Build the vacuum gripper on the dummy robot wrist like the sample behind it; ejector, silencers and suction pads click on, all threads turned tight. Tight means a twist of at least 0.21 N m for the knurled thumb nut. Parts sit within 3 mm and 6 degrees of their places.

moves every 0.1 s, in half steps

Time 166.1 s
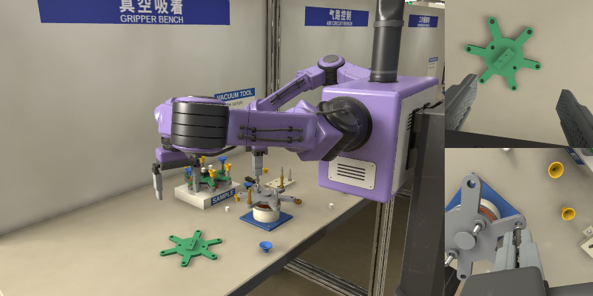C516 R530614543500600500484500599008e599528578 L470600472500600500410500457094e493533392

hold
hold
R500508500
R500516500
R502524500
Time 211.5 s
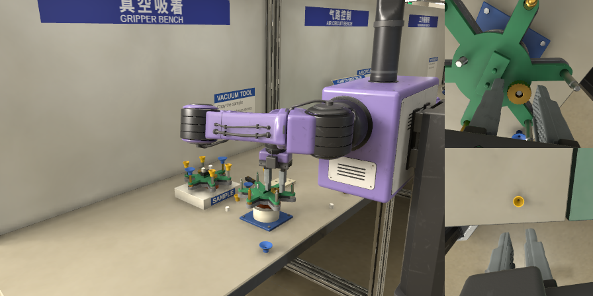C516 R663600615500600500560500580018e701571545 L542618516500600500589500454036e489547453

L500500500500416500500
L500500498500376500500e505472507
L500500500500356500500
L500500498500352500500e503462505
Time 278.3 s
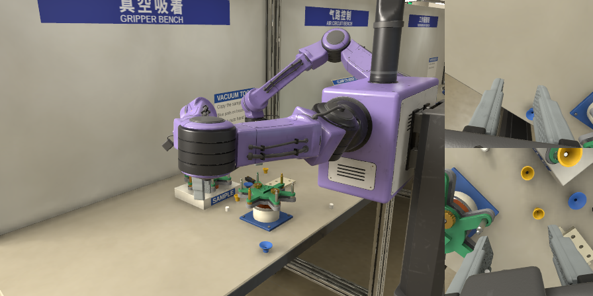C516 R528607559500600499473501596070e599508567 L487600468500600500531500595037e496541385

R500554631502484500500
R500564629502484500500
R498568626502484500500e501580543
R498570626502484500500
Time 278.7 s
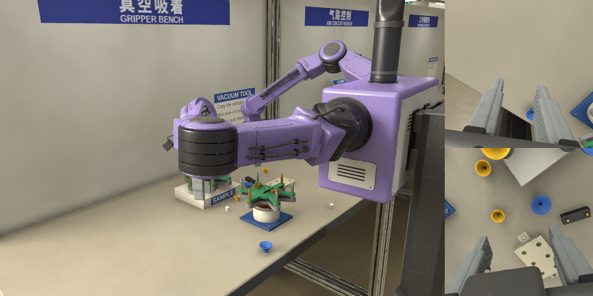C516 R528616579500600500464500593070e600518574 L487600468500600500531500595037e496541385

R498570626502484500500
R500570620500484500500
R499576612502484500500
R498576589502486500500
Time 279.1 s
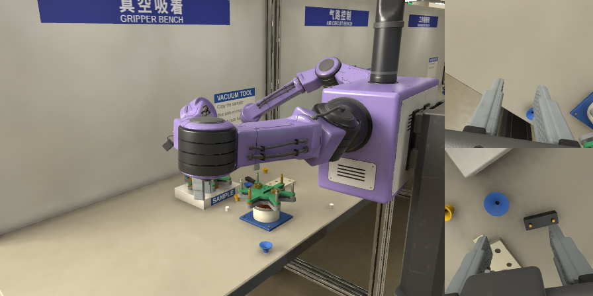C516 R528627599501600499456501590070e599533579 L487600468500600500531500595037e496541385

R498572559502488502500
R498556530502492502500
hold
R498514502
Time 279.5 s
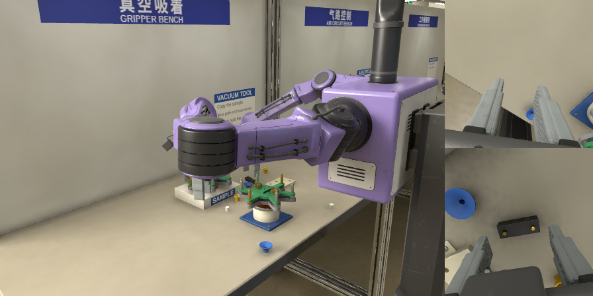C516 R528637606500600500451500587070e596542579 L487600468500600500531500595037e496541385

hold
hold
hold
R498520498
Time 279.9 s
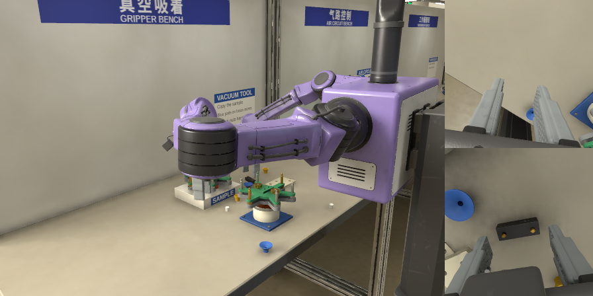C516 R528638606500600500451500587070e596543578 L487600468500600500531500595037e496541385

R496536497500498500500
R499546496
R498540498
R500528500
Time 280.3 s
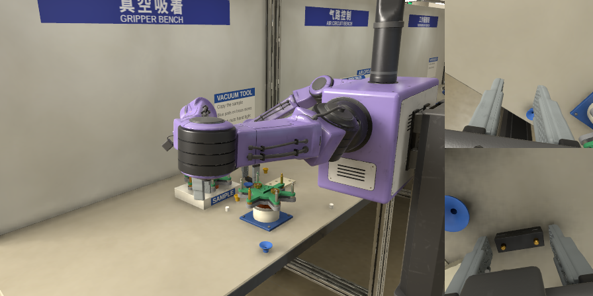C516 R527644606500600500450500587070e594547577 L487600468500600500531500595037e496541385

hold
hold
R500500500500500500460
R500498500500500500460
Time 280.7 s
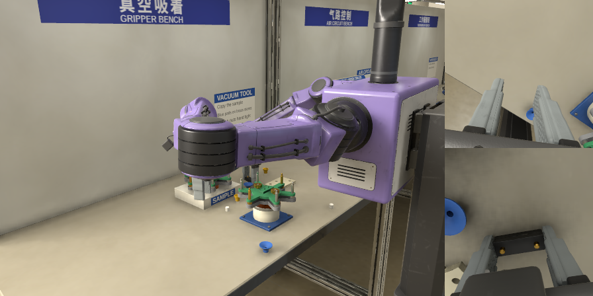C516 R527646606500600500450500587055e594548577 L487600468500600500531500595037e496541385

R500500500500500500460
R500500500500500500490
R500500500500500500490
R500500500500500500490
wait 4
R500476498
R502452492500502500500
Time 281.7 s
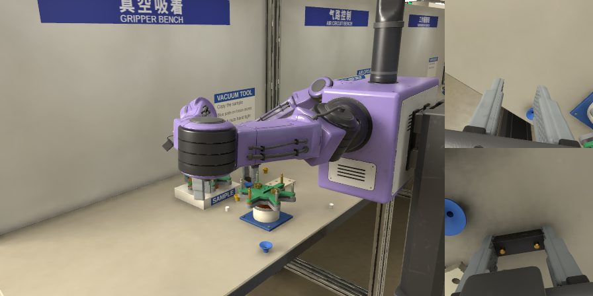C516 R527645606500600500450500587055e594548577 L487600468500600500531500595037e496541385

R503430468500514500500e522436513
R506422440500526500500e523414507
R510422414498538500500e520406500
R511424398498546500500e515400489
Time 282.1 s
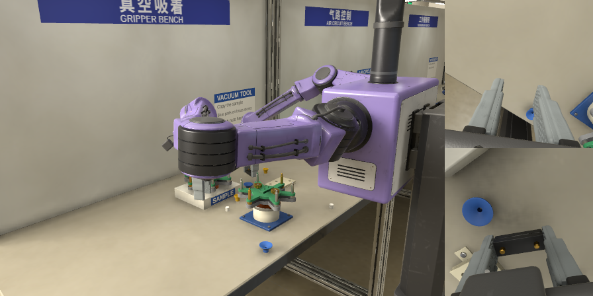C516 R528634599499600501460499592055e597536578 L487600468500600500531500595037e496541385

R512430390498550498500e510404480
R513432388498550498500e504408470
R513432388498550498500
R513432388498550500500
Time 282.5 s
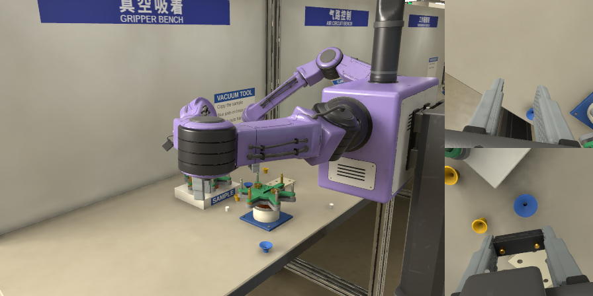C516 R529623582500600500486500599055e599520574 L487600468500600500531500595037e496541385

R513432388498552500500
R513434388500552500500
R513434388498552498500
R511438386498552498500
